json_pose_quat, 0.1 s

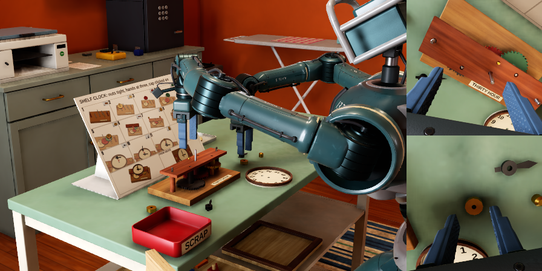R 479 -225 53, 0 0 -100, -10 -99 0, 39. L 539 33 150, 0 1 -100, 18 -98 -1, 76. Base. Camera -147 1251 604, 44 -84 -30, -89 -46 0
{"right": {"position": [0.479, -0.225, 0.053], "rotation": [0.002, -0.999, 0.051, -0.001], "gripper": 0.039}, "left": {"position": [0.539, 0.033, 0.150], "rotation": [0.003, -0.996, -0.090, 0.000], "gripper": 0.076}, "base": [0.000, 0.000, 0.000]}

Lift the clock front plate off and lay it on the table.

{"right": {"rotation": [0.002, -0.999, 0.051, 0.000]}, "left": {"position": [0.537, 0.011, 0.146], "rotation": [0.003, -1.000, -0.012, 0.000]}}
